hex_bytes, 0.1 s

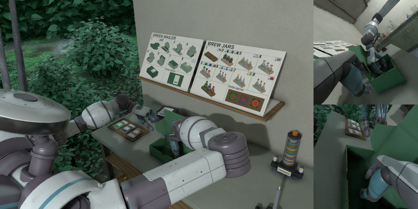R 45 892 1089, 2 99 -11, -17 11 98, 23, tips 21 27 153, 22 86 154, 9 55 93. L -65 792 1229, 55 81 -19, -67 57 48, 23, tips 21 -27 153, 22 -88 155, 9 -54 93. Camera 918, -3 46 89, 100 7 0

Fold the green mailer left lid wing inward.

801801800800800800C3F80080080080080080080080080083778C847800800800CB2800800800800800800800800800
